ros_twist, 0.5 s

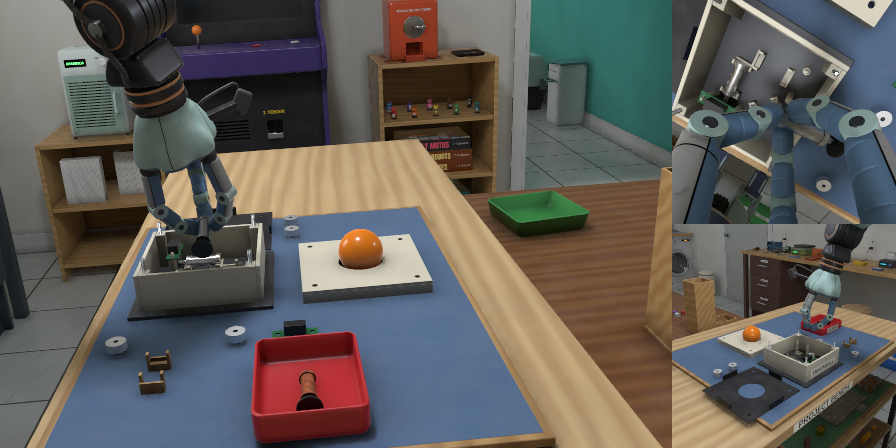R 467 -10 113, 16 24 -96, 1 -97 -24, 6, tips 0 -9 144, 11 5 146, -12 5 145. Base. Camera 583 -799 388, 4 94 -35, 100 -7 -6

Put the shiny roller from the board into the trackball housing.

twist: {linear: {x: 0.024, y: 0.095, z: -0.028}, angular: {x: 0.00, y: -0.08, z: -0.03}}
gripper: {position: 0.008}
thumb: {thumb_x: 0.000, thumb_y: 0.000, thumb_z: 0.000}
index: {index_x: 0.000, index_y: 0.000, index_z: 0.000}
middle: {middle_x: 0.002, middle_y: 0.002, middle_z: 0.000}
cmd_vel: {linear: {x: 0.000, y: 0.000}, angular: {z: 0.000}}
